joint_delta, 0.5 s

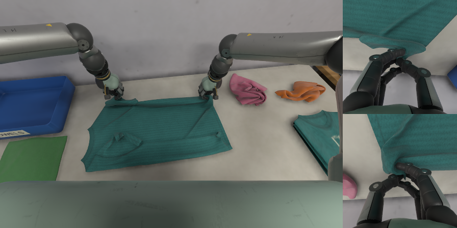R joints 97 31 -116 88 -61 -1 49, 615 -188 65, 17 3 -99, -13 99 1, 0, tips 0 -1 142, 23 0 143, 0 16 149, -23 -4 142. L joints 103 45 -115 100 -68 -2 62, 575 273 115, 16 2 -99, -14 99 0, 0, tips 0 1 142, 23 2 142, 0 -13 148, -23 6 141. Torso joints 739. Base. Head 0 58. Camera 125 0 651, 53 0 -85, 0 -100 0

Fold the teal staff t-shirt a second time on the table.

R513547497596509445534500t500515491i500495498m500478492r500500500 L526549494645483449585500t500483490i500504499m500520492r500501500 B500500500
